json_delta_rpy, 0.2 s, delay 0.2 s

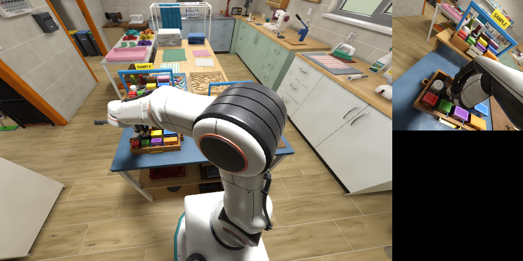R 522 385 131, 4 2 -100, 100 -2 4, 28, tips 21 40 176, 34 89 178, 9 88 177, -15 61 79, -31 60 73. Base. Camera 18 149 686, 64 -7 -76, -11 -99 0

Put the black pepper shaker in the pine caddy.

{"arm": {"position": {"x": 1.6, "y": -0.2, "z": -12.0}, "rotation": {"roll": 0.1, "pitch": 1.4, "yaw": 0.1}, "grip": 0.09}}
